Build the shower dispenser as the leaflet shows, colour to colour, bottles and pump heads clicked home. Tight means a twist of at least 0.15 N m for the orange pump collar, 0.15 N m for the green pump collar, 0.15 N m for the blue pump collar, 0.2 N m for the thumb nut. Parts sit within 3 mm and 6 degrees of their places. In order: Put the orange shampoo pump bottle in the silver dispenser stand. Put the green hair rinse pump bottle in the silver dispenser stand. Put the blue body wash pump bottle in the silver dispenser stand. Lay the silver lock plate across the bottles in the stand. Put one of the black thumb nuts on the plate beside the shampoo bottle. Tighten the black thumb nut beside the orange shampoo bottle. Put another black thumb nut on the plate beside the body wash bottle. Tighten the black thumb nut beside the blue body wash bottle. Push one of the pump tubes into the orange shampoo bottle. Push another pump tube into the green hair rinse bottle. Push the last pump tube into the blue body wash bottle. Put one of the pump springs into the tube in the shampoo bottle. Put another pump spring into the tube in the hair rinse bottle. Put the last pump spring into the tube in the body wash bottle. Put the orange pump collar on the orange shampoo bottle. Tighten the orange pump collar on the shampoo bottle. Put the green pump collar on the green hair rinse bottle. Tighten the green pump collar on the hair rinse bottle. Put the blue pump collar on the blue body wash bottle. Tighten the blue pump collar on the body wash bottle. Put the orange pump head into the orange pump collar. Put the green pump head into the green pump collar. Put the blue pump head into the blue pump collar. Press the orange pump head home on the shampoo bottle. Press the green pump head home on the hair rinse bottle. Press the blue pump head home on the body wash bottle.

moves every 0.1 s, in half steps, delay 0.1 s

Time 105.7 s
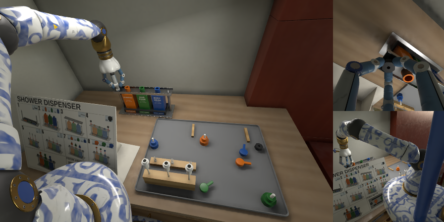C542 R430599406499600500598501482019t500483646i515509645m484509646e409515331

R501496497500532500500
hold
R501498497500502500500
hold
hold
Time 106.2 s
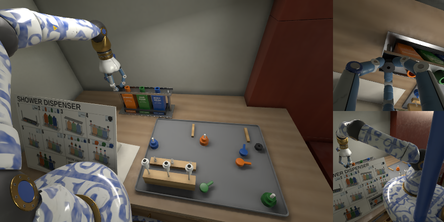C542 R430599406499600500590501457019t500483646i515509645m484509646e408516331

R501496497500520500500e490506497
R501496497500542500500
R501498497500560500500
R499498498500568500500
R499496498500566500500
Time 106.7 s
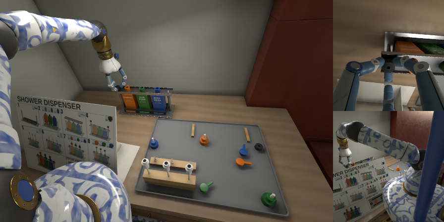C542 R430599406499600500576501435019t500483646i515509645m484509647e406517331

R499496498500556500500
R499498498500532500500
R499498498499512498500t500514493i482497491m517485488
Rt500515492i480496490m519484487
Rt500517491i478495488m522482484
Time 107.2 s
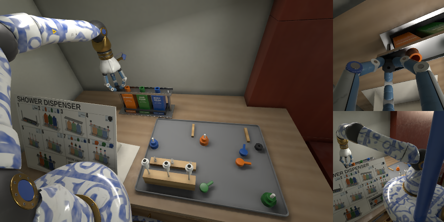C542 R430599406499600500545500411020t500483646i515509646m484509647e405518331

R499496498500504500500t500519489i476493486m525481481
R499496498500532500500
R499496498500562500500m525481482e492512501
R499496498500580500500t500519490m524481483
R497496499500578500500t500516492i479495489m521483485
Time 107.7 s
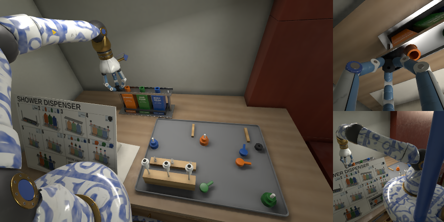C542 R431599406499600500524500403019t500483646i515509646m484509647e405520331

R499496498500550500500t500518491i476495488m523480483
Rt500518490i474496486m523479481
Rm523478481
hold
Rt500514493i482493491m518483487
Rt500505498i493499498m506494497
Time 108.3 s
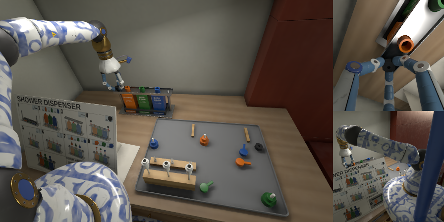C542 R430599406499600500488500401020t500483646i517507646m485510646e404521331

R499494498t500499500i500501500m500501500
R500492500t500499500i501501500m499501500
R500492500500496500500t500498499i501502499m498501499
R500492500502468499500i501502499m498500499
R499494498500436500500t500495500i504503500m494502500e501492497
R501498497500408500500t500494500i505504500m494502500
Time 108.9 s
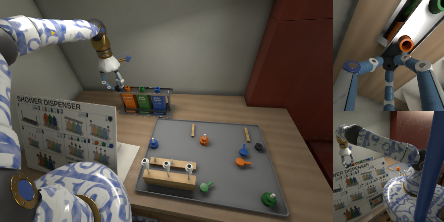C542 R430597406499600500491500400025t500480646i519509646m484512646e404520330

R502500499500392500500t500495501i503503501
R500500500500384500500m497501500
R500500500500382500500e513486500
R502498499500382500500t500499500i500501500
R502498499500384500500
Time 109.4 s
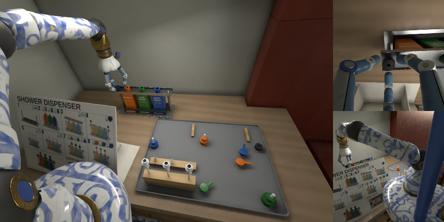C542 R430597406499600500580500439037t500474647i523513647m477514646e407516330

R500498500500384500500e515484501
R500500500500382500500
R501500502500382500500
R502500499500384500500
R502500499500384500500e517486500
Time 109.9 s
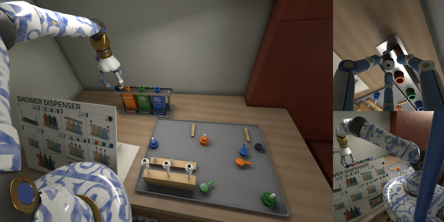C542 R430597406500600500591500540038t500473646i523514647m477514646e411512330

R500498500500382500500
R500498500500382500500
R500498500500384500500
R500500500500384500500e518490504
R500500500500384500500
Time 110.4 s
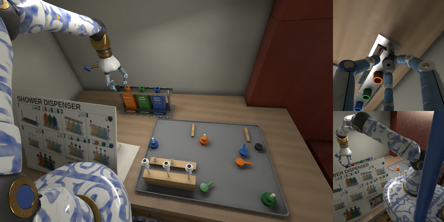C542 R431597406499600501509500600038t500473646i523514647m477514646e417507330

R500500500500384500500
R500500500500382500500
R500498500500382500500
R500500500500384500500e520494501
R500500500500384500500
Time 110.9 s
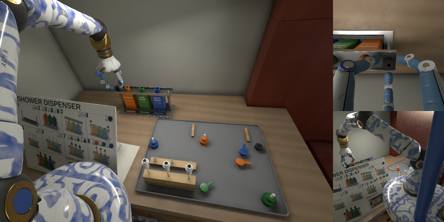C542 R430597406499600500424499565038t500473646i523514647m477514646e423504331

R500500500500382500500
R502498499500384500500
R502498499500384500500
R499500498500384500500
R499500498502386499500e517494500
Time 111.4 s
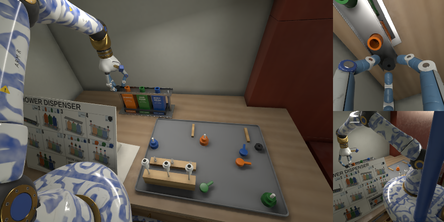C542 R430597406499600500410499456038t500473646i523514647m477514646e430503331

R499500498502398499500
R500500500500414500500
R500500500500450500500
R500500500500482500500
hold
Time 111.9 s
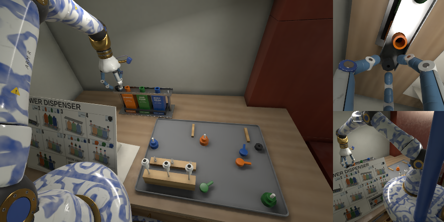C542 R431597406500600500470500405038t500473646i523514647m477514646e434502331

hold
R500502500t500502500i497498500m502499500
R500504500t500505500i496497500m504498500
R500506500i496497500
Rt500505500i495497500m504497500
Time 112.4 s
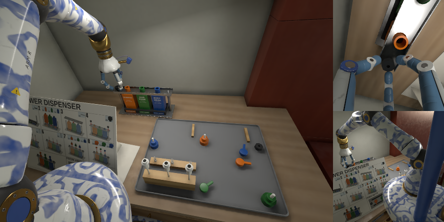C542 R430598406500600500472500404032t500476646i520512647m479512646e434502331

R500502500t500505500i495497500m504497500
R499502498500504500500t500499500i495497500m504497500
R499504498500528500500t500499500i499500500m502499500
R500504500498556501500t500506497i493496496m506497497
R502502499498570501500t500515494i484492491m513492492
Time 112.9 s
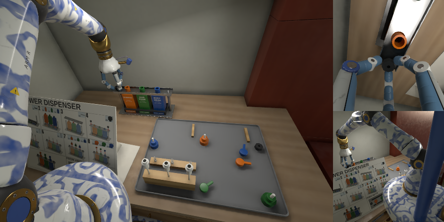C542 R430598406500600501459500409027t500477647i518510648m483510647e434502331

R501502497498568501500t500522490i475487484m522487486
R502502495500546500500t500524489i473486482m522486485
Ri470487482m519486487
Ri468489482m515485488
Rm514485489
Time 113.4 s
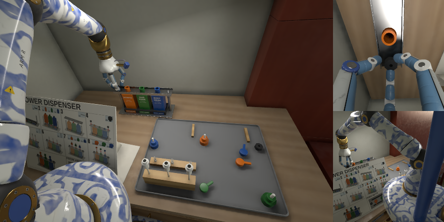C542 R430598407500600502429501430025t500476647i522507647m490511644e431502331

Ri468490482
hold
Ri467490482m514485489
Rm514484489
Ri467490482
hold
Rt501523489i469489482m515486489
R505502492t500511496i484495494m507492496
Rt500499500i500500501m500499500
R505500492i501501500m499500500
Rt500499500m499501500
R504490494t500500499i502502500m500501499
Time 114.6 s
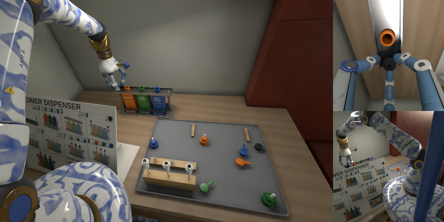C542 R430598406499600502429501430029t500473648i522507648m487511646e431502331

R503474497t500499499i504502500m499501499
R514466491t500494499i507506500m490505500
R532470484498502501500i506507499m486505500
R561480469498508501500t500496500i504506499m488504501e520468480
R592488455498516501500e529460474
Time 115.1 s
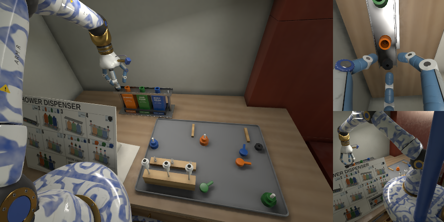C542 R435592404499600500427500432047t500467647i528513647m476516646e433499329

R611494444500522500500i500502500
R623498440500526500500
R624502437499528498500
R624504437497528499500
R622512438498526501500e545488483
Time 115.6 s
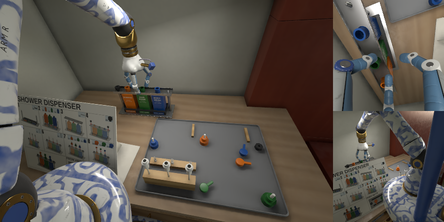C542 R464591388499600501414500449050t500467647i529516647m472517646e444488321

R622522438498526501500
R618530439499526498500
R619532441499526498500
R619534441499526498500
R618534439500524500500
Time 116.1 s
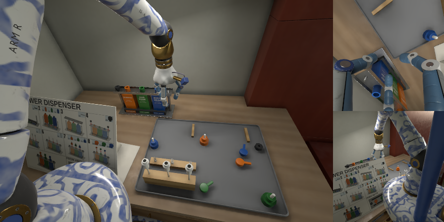C542 R496598372499600500404499471050t500467647i529516647m472517646e457487318

R618534439500524500500e560524501
R620532438500526500500
R618534439499526498500
R618534439499524498500
R619534441499524498500
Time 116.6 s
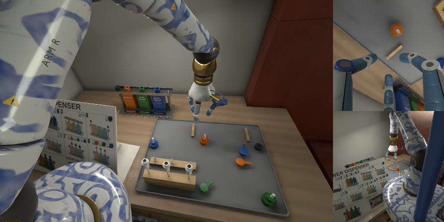C542 R527607356499600500400499493050t500467647i529516647m472517646e474494318

R619534441499526498500e571550491
R618534439499526498500e570556489
R618534439502526499500e572560482
R617532442502524499500
R613532443501524497500
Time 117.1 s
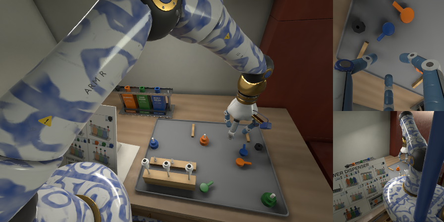C542 R558616340498600500401498516050t500467647i529516647m472517646e494508314

R591526453499520498500
R565520467501514497500
R536510482501508497500
R516504492
hold
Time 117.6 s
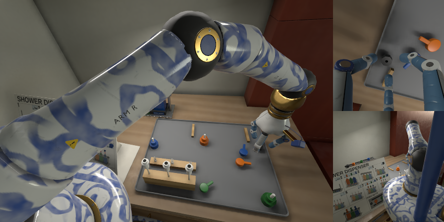C542 R576621331499600500404499529050t500467647i529516647m472517646e508523307

hold
R499498503
hold
hold
R499498503
hold
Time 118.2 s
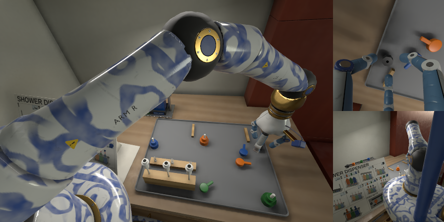C542 R576621331499600500404499529050t500467647i529516647m472517646e508523307

hold
R500502500t500501500i499500500
R501512504t500506500i495498500m503498501
R502524506
R501528504t500506500i495497500m504497501
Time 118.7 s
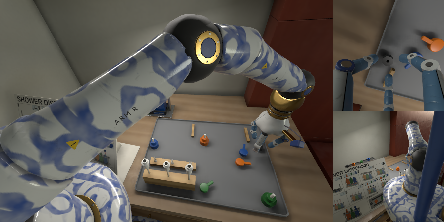C542 R576623332499600500404499529046t500470647i527515647m473516647e508524308

R501528502t500504500i496497500m505497500
R500516500t500503499i497498499m504498499
Rt500509496i489494495m511493495
Rt500501500i499500500m502499500
Rm499500501
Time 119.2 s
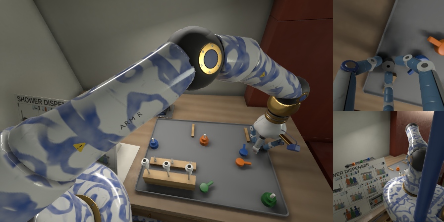C542 R576627332499600500404499529026t500479645i518510644m482511645e509527308

Rt500496502
Ri502501501
R502500499
R501500497
hold
hold
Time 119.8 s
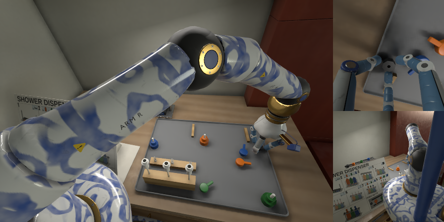C542 R577628332499600500404499529033t500476647i521512647m479512647e509527308

R500500500
hold
Rt500505500i496497500m504498500
hold
Rt500505500i495497500m504498500
Rt500505500i495498500m505497500
Rt500503500i495497500m501500500
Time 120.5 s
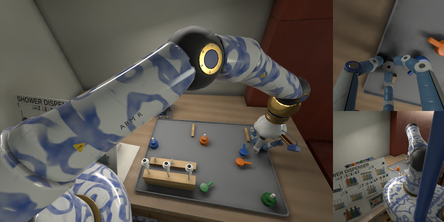C542 R577628332499600500404499529026t500480647i518510647m482510647e509527308

Rt500503499i496497498m505497498
Rt500508496i490494494m511494494
Rt500512494i486492491m515491491
R500494500t500509496i489494494m512493494
R500480500t500508496
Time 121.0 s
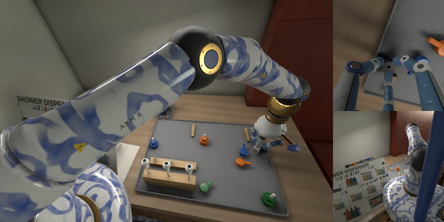C542 R577628332499600500404499529021t500482647i516509646m484509646e509527308

R500470500i488493494
R500468500t500509496
R500478500
R500490500m512494494
Rt500510495i487493493
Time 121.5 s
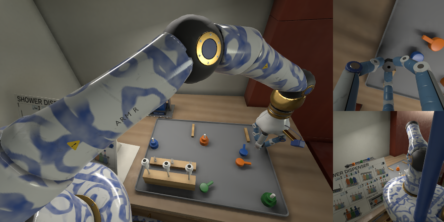C542 R577622332499600500404499529021t500482646i516509646m484509646e508523307

R500498500m513493493
Ri487492493
R491496505i486492492m514493493
R477490517500502500500t500510495
R453480534500506500500t500511495i485492492e462466529
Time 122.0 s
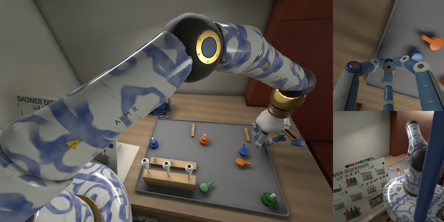C542 R576621332499600500404499529021t500482646i516509646m484509646e508523308

R428470554500510500500m515493493
R410462568500514500500t500512495i484491492m516492492
R402458570498516501500i484491491
R399458572498514501500
R399458574498514501500
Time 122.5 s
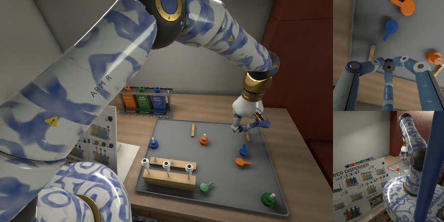C542 R560615344500600501407500537020t500483646i516509646m484509646e493510316

R399458574499514503500e425466528
R401458573499514503500e425474528
R399458574501514502500
R400458576500514500500
R399458574498514501500
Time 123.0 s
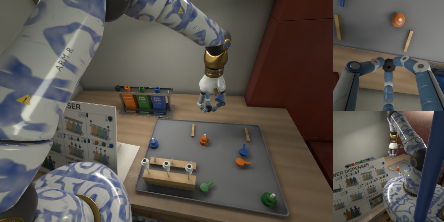C542 R531603365500600500413500550020t500483646i516509646m484509646e474501324

R399460574498514501500
R399460574501514502500
R399464574501514502500e442504517
R410474568501512502500
R423486556498508501500
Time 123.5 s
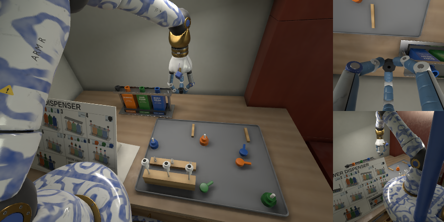C542 R508593383500600500420500560020t500483646i516509646m484509646e457498328

R448500538500506500500
R475520518
R491524505
R500514500501500502500
hold
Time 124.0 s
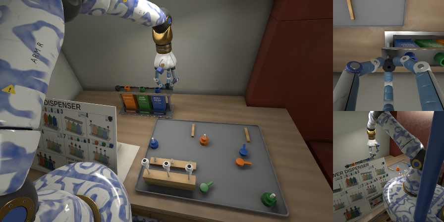C542 R493593394500600499424500565020t500483646i516509646m484509646e451502331

hold
hold
R500504500
R499508498
R499510498
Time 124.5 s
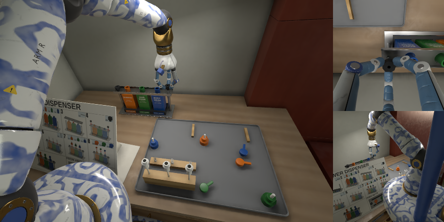C542 R493594394499600499424500565020t500483646i516509646m484509646e452502331

R500510500
hold
hold
hold
R500504500
R500508500500506500500
